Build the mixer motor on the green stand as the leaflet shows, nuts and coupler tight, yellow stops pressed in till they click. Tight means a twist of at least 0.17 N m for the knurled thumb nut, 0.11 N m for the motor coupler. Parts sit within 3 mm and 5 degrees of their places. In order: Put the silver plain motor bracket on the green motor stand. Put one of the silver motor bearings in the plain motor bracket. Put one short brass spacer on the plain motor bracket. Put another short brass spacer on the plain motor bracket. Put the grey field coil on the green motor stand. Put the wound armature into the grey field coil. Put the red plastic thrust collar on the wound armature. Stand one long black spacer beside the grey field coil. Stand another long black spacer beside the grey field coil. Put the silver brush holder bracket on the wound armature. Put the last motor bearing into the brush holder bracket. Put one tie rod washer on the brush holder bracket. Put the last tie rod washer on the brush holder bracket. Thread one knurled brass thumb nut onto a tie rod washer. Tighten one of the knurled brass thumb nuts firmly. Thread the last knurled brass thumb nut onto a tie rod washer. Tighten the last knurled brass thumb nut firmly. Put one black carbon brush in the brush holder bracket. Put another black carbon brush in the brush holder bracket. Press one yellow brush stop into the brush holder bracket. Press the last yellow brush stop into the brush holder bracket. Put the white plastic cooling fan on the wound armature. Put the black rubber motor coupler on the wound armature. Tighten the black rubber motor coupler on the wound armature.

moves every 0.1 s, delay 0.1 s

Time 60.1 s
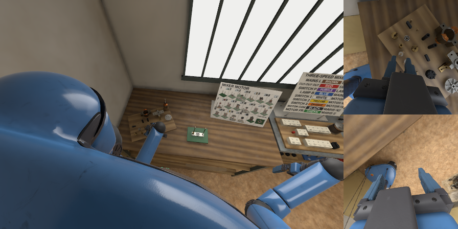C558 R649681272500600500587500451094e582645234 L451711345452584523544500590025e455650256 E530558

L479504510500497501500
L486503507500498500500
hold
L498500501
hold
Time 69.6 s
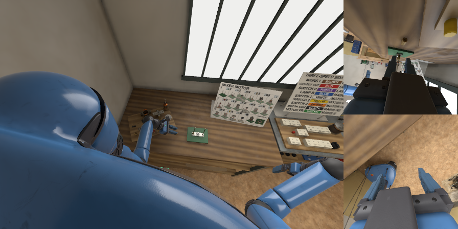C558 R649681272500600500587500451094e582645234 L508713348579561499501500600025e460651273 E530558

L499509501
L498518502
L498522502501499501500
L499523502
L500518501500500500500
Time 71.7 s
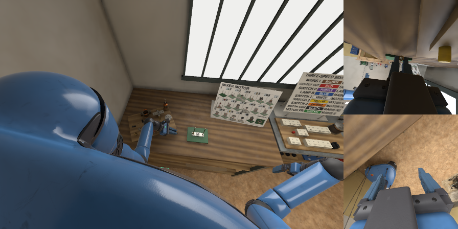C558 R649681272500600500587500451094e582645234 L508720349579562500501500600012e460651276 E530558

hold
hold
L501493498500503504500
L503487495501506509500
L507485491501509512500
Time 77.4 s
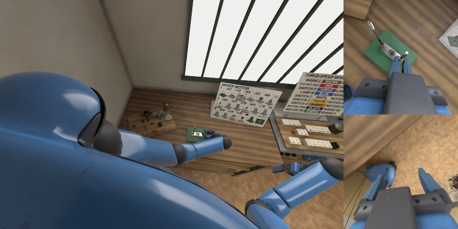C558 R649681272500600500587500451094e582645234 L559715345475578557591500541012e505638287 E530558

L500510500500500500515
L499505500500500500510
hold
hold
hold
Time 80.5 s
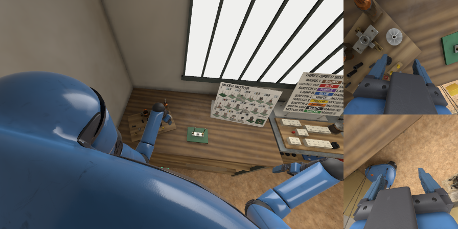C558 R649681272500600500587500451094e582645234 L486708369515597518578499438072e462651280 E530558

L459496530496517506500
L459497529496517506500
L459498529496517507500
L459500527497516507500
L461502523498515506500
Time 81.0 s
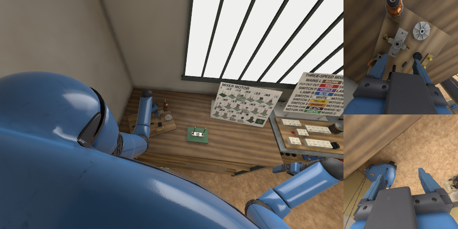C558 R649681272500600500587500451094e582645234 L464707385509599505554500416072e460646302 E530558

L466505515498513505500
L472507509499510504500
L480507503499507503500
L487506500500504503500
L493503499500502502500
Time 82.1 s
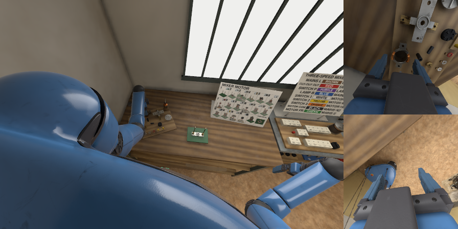C558 R649681272500600500587500451094e582645234 L445711392500600500532500405072e455640313 E530558

L499521500
L500521500
L500517499
L500511499
hold
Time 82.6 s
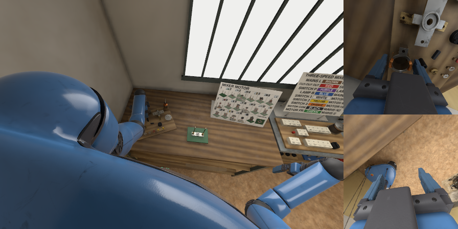C558 R649681272500600500587500451094e582645234 L445721392500600500532500405072e454639316 E530558

L500500500
L500500500500500500460
L500500500500500500460
L500500500500500500460
hold
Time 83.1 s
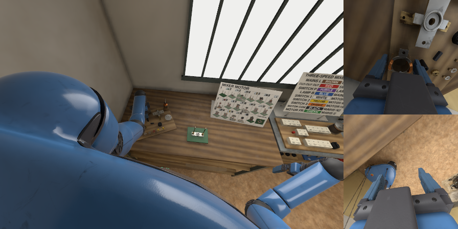C558 R649681272500600500587500451094e582645234 L445722392500600500532500405065e454639317 E530558

L500500500500500500460
L500500500500500500490
L500498500500500500490
L500491500500500500490
L500483500
L500481500
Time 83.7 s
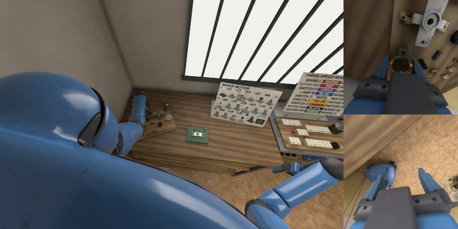C558 R649681271500600500587500451094e582645233 L445720391500600500532500405059e455639315 E530558

L500483499
L500489500
L500495500
hold
hold
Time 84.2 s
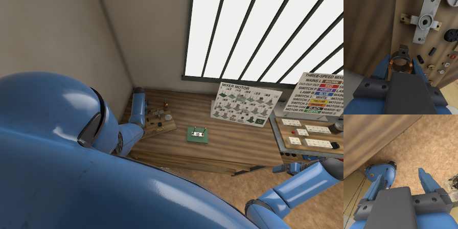C558 R649681272500600500587500451094e582645234 L445715392500600500532500405059e455640314 E530558

L508493501
L518487500500502500500
L531483496500504500500
L541482490500505500500
L546482484500505500500
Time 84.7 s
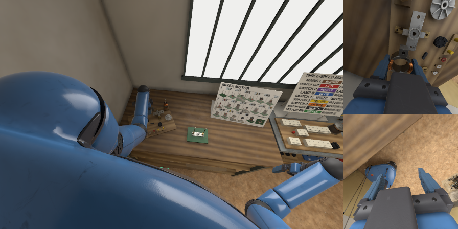C558 R649681271500600500587500451094e582645234 L455710391500600500528500404059e458641312 E530558

L547483480500505499500
L547485477500506499500
L547485475500506500500
L547485474500506500500
L546485474500506499500
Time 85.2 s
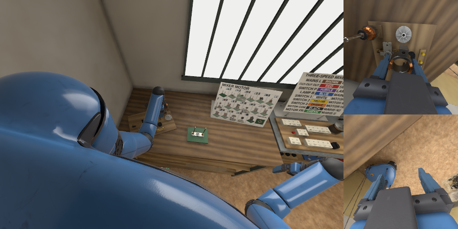C558 R649681271500600500587500451094e582645234 L481701380499600501518501402059e465646302 E530558

L545486473499506499500
L546486473499506500500
L546486473500505500500
L546485473500505500500
L546486474499506499500
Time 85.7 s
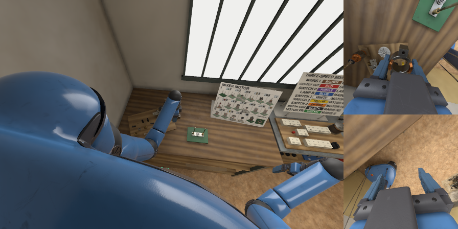C558 R649681271500600500587500451094e582645234 L506694365499600501507501400059e471647294 E530558

L547486475499506499500
L548487475500506500500
L548489476500506500500
L546493479500505499500
L543496482500505499500
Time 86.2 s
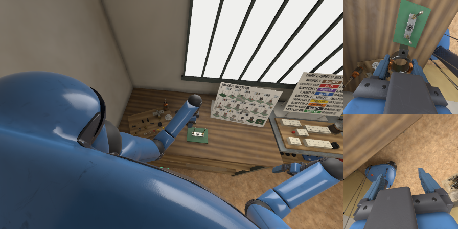C558 R649681272500600500587500451094e582645234 L532688352500600500496500400059e479646293 E530558

L537501486500504500500
L530505491500503500500
L521507495
L513505498500501499500
L506502499
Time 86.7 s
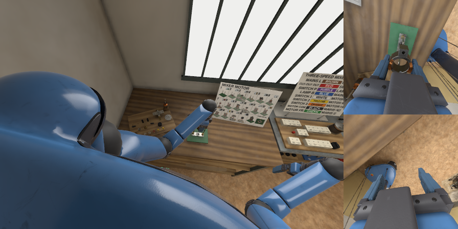C558 R649681272500600500587500451094e582645234 L549691347500600500490500400059e488643295 E530558

hold
hold
hold
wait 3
L499502500
L499505500
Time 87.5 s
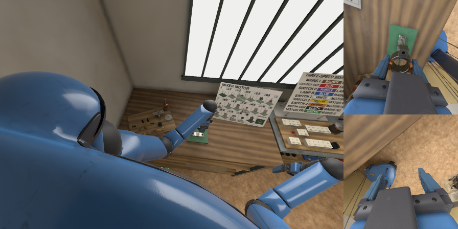C558 R649681271500600500587500451094e582645234 L550691347500600500490500400059e489643295 E530558

L499505500
L500503500
L500501500
hold
hold
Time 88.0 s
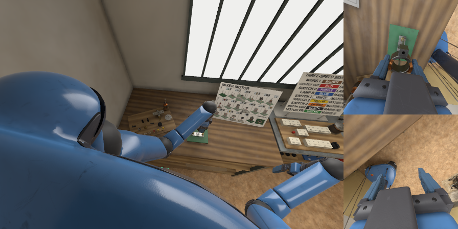C558 R649681272500600500587500451094e582645234 L550694347500600500490500401059e489643295 E530558

L500506499
L500515499
L499520500
L499521500
L500523499
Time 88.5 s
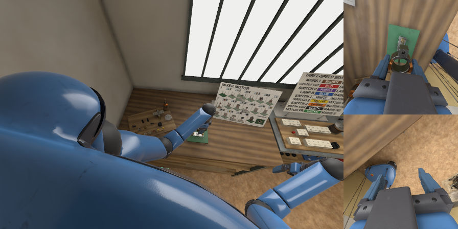C558 R649681272500600500587500451094e582645234 L550700347500600500490500401059e489643295 E530558

L500522499
L500520500
L500518500
L500513500
L499509500500500500515
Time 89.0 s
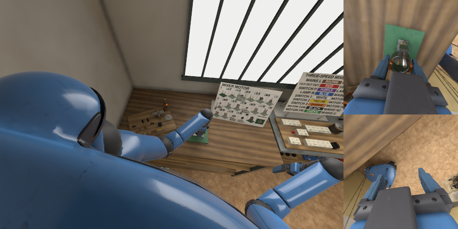C558 R649681272500600500587500451094e582645234 L550713347500600500490500400059e489643295 E530558

L499503500500500500510
hold
hold
L500501499
hold
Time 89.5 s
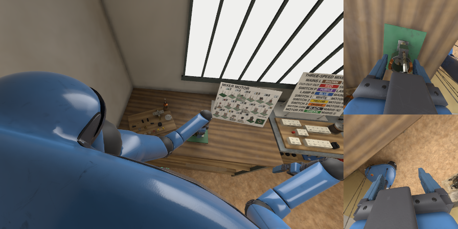C558 R649681272500600500587500451094e582645234 L550715348500600500490500400069e490643296 E530558

hold
hold
L491493501
L482487502
L475483503
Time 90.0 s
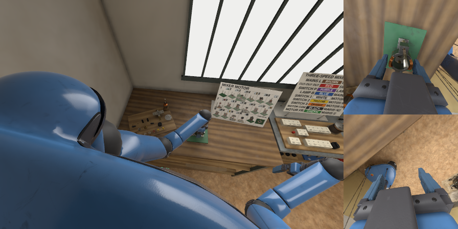C558 R649681272500600500587500451094e582645234 L547713348500600500490500401069e488643295 E530558

L471481504499500500493
L468480511
L467480520500499501486
L467481529500498501500
L468483535500498500479
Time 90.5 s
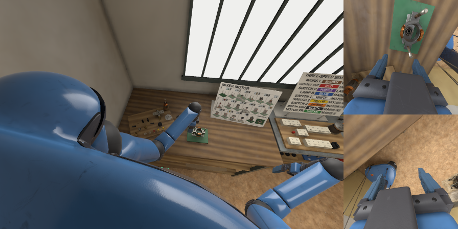C558 R649681272500600500587500451094e582645234 L531703354500600500491500400064e480646293 E530558

L471483539500498500500
L472484540500498501493
L473484541
L473484541501499500495
L473484541501498500500
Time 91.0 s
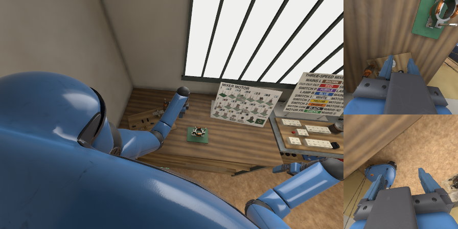C558 R649681272500600500587500451094e582645234 L514694376500600500494500400036e478643304 E530558

L473484540
L472484540500498501500
L472485539
L472488536501498500500
L473491531
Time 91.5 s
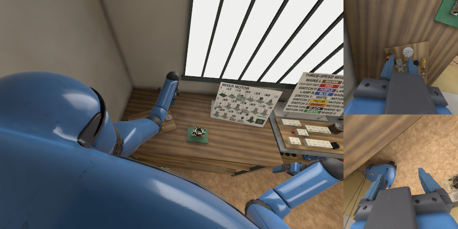C558 R649681272500600500587500451094e582645234 L499686397500600500497500400036e476635320 E530558

L475496523500499500500
L477500516
L482503509
L488504504
L494502501501499500500
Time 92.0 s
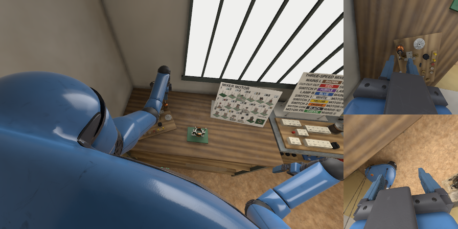C558 R649681272500600500587500451094e582645234 L487685407500600500499500400036e472629329 E530558

hold
hold
hold
hold
L500507500
L500515500
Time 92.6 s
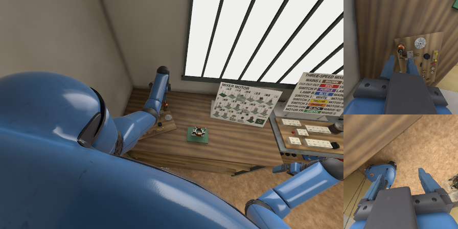C558 R649681272500600500587500451094e582645234 L486685407500600500500500400036e471630328 E530558

L500521500
L500524500
L500525500
L500524500
L500521500
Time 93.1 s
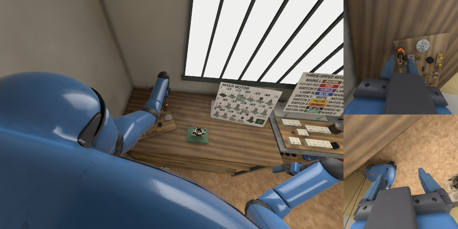C558 R649681272500600500587500451094e582645234 L486697407500600500500500400036e471629329 E530558

L500518500
L500513500
L500509500
L500504500
hold
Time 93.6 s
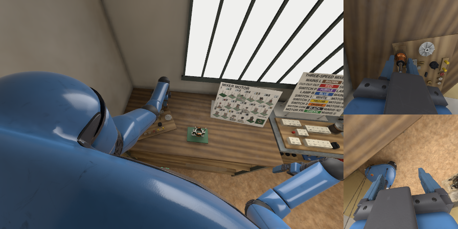C558 R649681272500600500587500451094e582645234 L486706407500600500500500400036e471627331 E530558

L500499500500500501464
hold
L500500500500500500500
hold
hold
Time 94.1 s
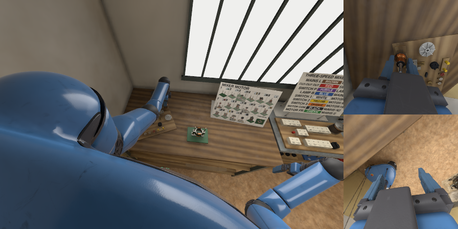C558 R649681272500600500587500451094e582645234 L486707407500600500500500400036e472627331 E530558

hold
hold
hold
L500498499
L500491499
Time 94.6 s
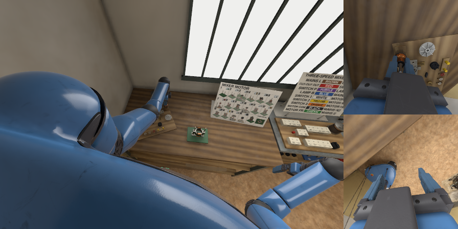C558 R649681272500600500587500451094e582645234 L486707407500600500499500400021e472627331 E530558

L500483500
L500481500
L499483499
L500489500
L500495500
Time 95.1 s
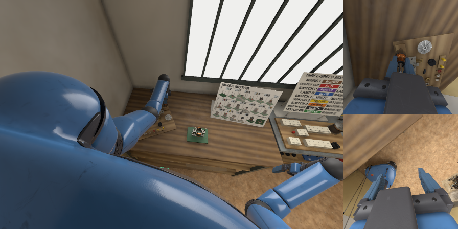C558 R649681271500600500587500451094e582645234 L486700407500600500500500400021e471629329 E530558

hold
hold
L508494499
L519489496
L531485490500499500500
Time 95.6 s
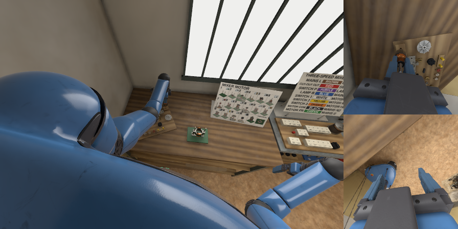C558 R649681271500600500587500451094e582645233 L487698407500600500500500400021e472629329 E530558

L539485483
L543486476500499500500
L544487471500498500500
L542487468
L540488465
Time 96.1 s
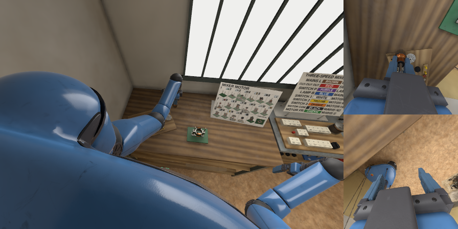C558 R649681271500600500587500451094e582645234 L508691397499600501502501400021e480633322 E530558

L538489463499499500500
L537488462499498500500
L535488461
L534488459500499499500
L532489457500499499500
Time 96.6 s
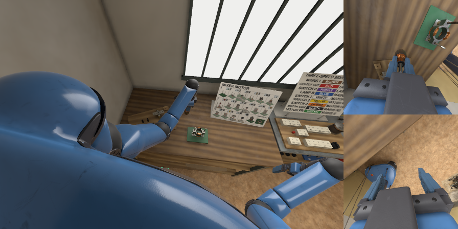C558 R649681271500600500587500451094e582645234 L529685377499600500504500400021e486637311 E530558

L530490457500499500500
L527492459500499500500
L524496461499499500500
L519502467499499500500
L514507475
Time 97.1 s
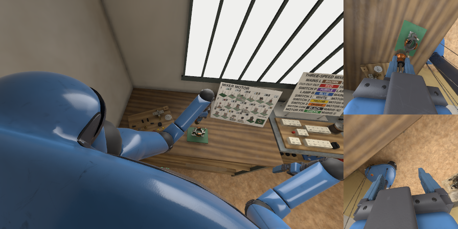C558 R649681272500600500587500451094e582645234 L546681355500600500506500400021e490641300 E530558

L508510484
L503510492500499499500
L500506497
L499501499500500500500
hold
